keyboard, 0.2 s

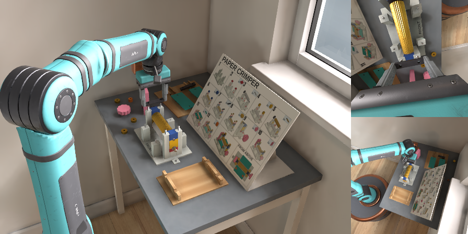R -79 750 1111, 0 100 0, -90 0 -44, 71. Camera 903, 0 60 80, 100 0 0

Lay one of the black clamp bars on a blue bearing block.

> a1 f1 x10
